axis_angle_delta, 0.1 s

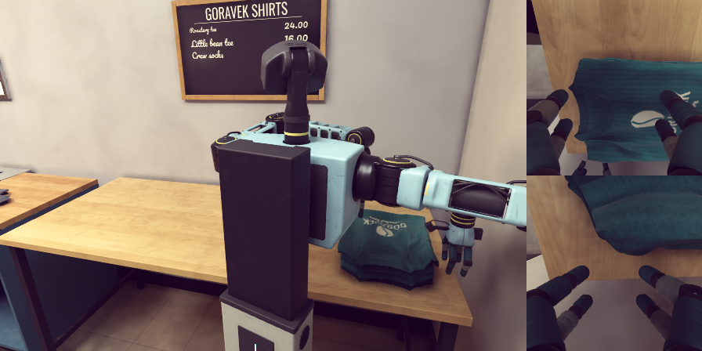R 320 -386 82, 1 0 -100, 97 24 1, 52, tips 19 -34 131, 19 34 131, -19 33 131, -19 -33 131. L 308 -89 211, 0 0 -100, 97 24 0, 98, tips 19 57 132, 19 -57 132, -19 -57 131, -19 57 131. Base. Camera -666 -364 668, 79 51 -34, 53 -85 -3

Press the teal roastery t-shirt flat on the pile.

right position: -0.4 0.6 -0.1; rotation: 0.28 0.96 -0.08 0.1; gripper: 5.2; thumb: 0.0 0.0 0.0; index: 0.0 0.0 0.0; middle: 0.0 0.0 0.0; ring: 0.0 0.0 0.0
left position: 0.0 0.0 0.0; gripper: 9.8; thumb: 0.0 0.0 0.0; index: 0.0 0.0 0.0; middle: 0.0 0.0 0.0; ring: 0.0 0.0 0.0
base: 0.0 0.0 0.0
